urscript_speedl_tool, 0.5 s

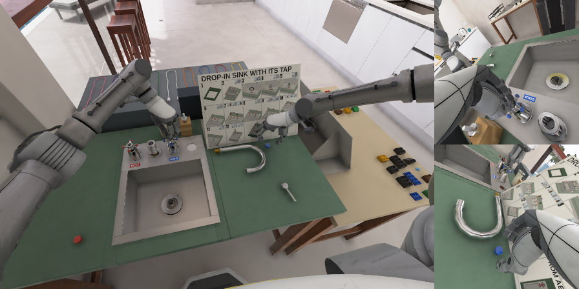R 218 600 520, 0 100 0, -95 0 31, 51, tips 13 17 134, 25 84 135, 7 85 135, -11 43 71. L -188 546 504, 1 100 -2, -89 2 46, 0, tips 18 -45 132, 25 -58 134, 7 -58 134, -11 -43 70. Base. Head -12 50. Camera 1496, 0 77 64, 100 0 0

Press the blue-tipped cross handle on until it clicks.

speedl(in_tool([0.001, -0.001, -0.001, 0.00, 0.00, 0.00]), a=5) # right
rq_move(127) # right
set_thumb([0.000, 0.000, 0.000]) # right
set_index([0.000, 0.000, 0.000]) # right
set_middle([0.000, 0.000, 0.000]) # right
set_ring([0.000, 0.000, 0.000]) # right
speedl(in_tool([0.002, 0.000, 0.029, 0.00, 0.00, 0.00]), a=5) # left
rq_move(243) # left
set_thumb([0.000, -0.001, 0.002]) # left
set_index([-0.001, -0.001, -0.001]) # left
set_middle([0.000, 0.000, -0.001]) # left
set_ring([0.002, 0.000, 0.000]) # left
set_base([0.000, 0.000, 0.000])
set_head([0.00, 0.00])
